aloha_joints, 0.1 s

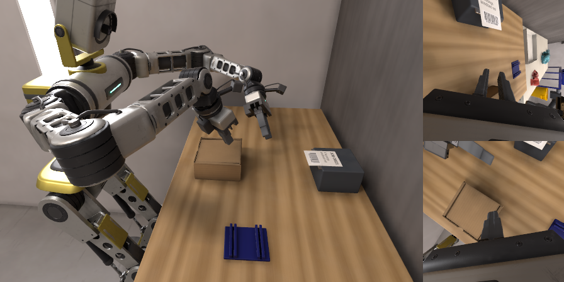R joints 105 46 -92 115 -89 68 27, 451 -88 145, 33 34 -88, 71 -70 0, 0. L joints 88 34 -89 84 -68 42 25, 563 11 112, 27 -74 -61, -35 -67 66, 20. Torso joints 347. Base. Camera 491 -750 533, -11 85 -51, 99 12 -2
[1.537, 0.600, -1.556, 1.473, -1.178, 0.727, 0.437, 0.18, 1.834, 0.798, -1.610, 2.014, -1.555, 1.180, 0.466, 0.00, 0.347, 0.000, 0.000, 0.000]

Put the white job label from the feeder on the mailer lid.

[1.451, 0.598, -1.492, 1.414, -1.098, 0.664, 0.399, 0.18, 1.860, 0.795, -1.643, 2.013, -1.547, 1.161, 0.472, 0.00, 0.348, 0.000, 0.000, 0.000]
